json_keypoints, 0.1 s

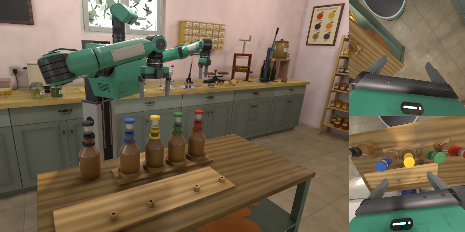R 467 -305 370, 1 -1 -100, 56 83 0, 110. L 462 384 381, 0 0 -100, 0 100 0, 110. Base. Camera 929 -1141 578, -38 87 -30, 91 41 4
{"right": {"points": [465.3, -303.6, 489.8, 430.8, -358.8, 369.8, 503.1, -250.7, 369.8]}, "left": {"points": [462.3, 384.3, 501.1, 462.1, 449.2, 381.0, 462.1, 319.2, 381.1]}, "base": [0.0, 0.0, 0.000]}

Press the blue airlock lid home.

{"done": true}
